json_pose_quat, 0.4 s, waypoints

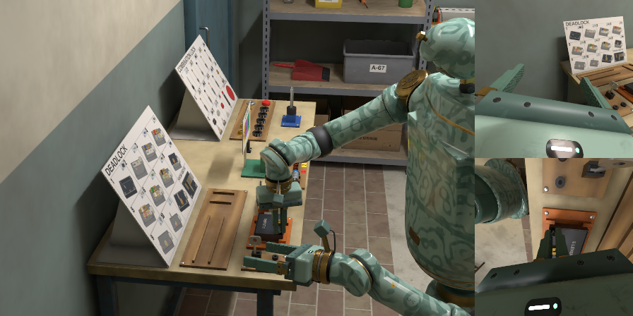R 467 -128 41, -4 1 -100, 100 -1 -4, 8. L 579 177 179, 83 -56 -7, -55 -78 -30, 110. Base. Camera 812 1299 966, -15 -89 -44, -99 17 -1
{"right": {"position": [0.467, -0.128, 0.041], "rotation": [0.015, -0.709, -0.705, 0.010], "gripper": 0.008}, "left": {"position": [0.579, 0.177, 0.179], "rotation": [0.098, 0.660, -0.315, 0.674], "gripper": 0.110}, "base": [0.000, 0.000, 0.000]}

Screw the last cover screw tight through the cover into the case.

{"right": {"position": [0.468, -0.128, 0.038], "rotation": [0.013, -0.745, -0.667, 0.010], "gripper": 0.000}}
